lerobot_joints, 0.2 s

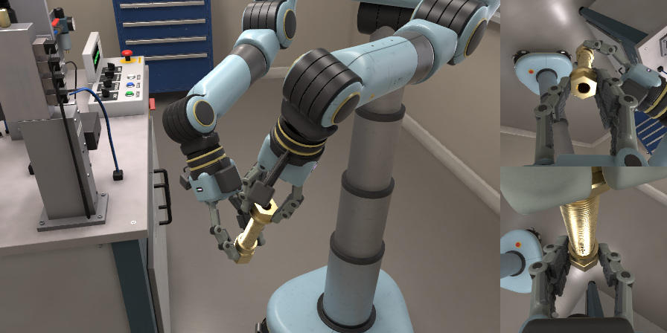R joints 36 -10 45 23 -74 -78, 570 -20 965, 9 52 -85, 98 -19 -1, 36. L joints 48 -13 46 14 -97 -163, 580 27 1075, -10 -36 -93, 12 -93 35, 32. Torso joints 692. Camera 1023 301 1471, -70 -48 -53, -56 83 0
{"right_j1.pos": 35.6, "right_j2.pos": -10.2, "right_j3.pos": 45.4, "right_j4.pos": 23.0, "right_j5.pos": -73.5, "right_j6.pos": -78.5, "right_grip.pos": 34, "left_j1.pos": 48.0, "left_j2.pos": -12.8, "left_j3.pos": 45.9, "left_j4.pos": 13.7, "left_j5.pos": -96.6, "left_j6.pos": -163.2, "left_grip.pos": 31, "t1.pos": 691.8}

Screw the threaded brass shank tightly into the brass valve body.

{"right_j1.pos": 35.4, "right_j2.pos": -10.1, "right_j3.pos": 46.0, "right_j4.pos": 23.2, "right_j5.pos": -73.8, "right_j6.pos": -78.5, "right_grip.pos": 0, "left_j1.pos": 48.2, "left_j2.pos": -12.7, "left_j3.pos": 45.5, "left_j4.pos": 13.9, "left_j5.pos": -96.9, "left_j6.pos": -163.2, "left_grip.pos": 0, "t1.pos": 691.9}
